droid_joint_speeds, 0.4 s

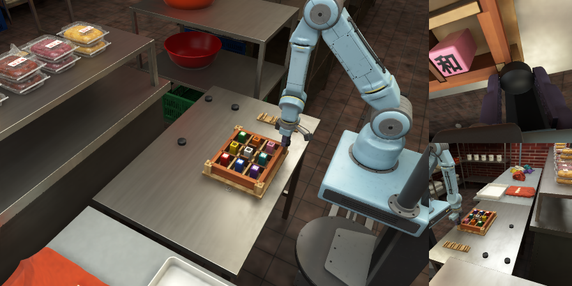R joints -6 38 0 143 0 -1 11, 369 33 72, -1 0 -100, -7 -100 0, 35. Torso joints 503. Camera 142 1046 938, 35 -67 -66, -88 -48 3

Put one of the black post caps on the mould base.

[0.00, -0.02, 0.00, 0.01, 0.00, 0.01, 0.00, 0.36, 0.001]
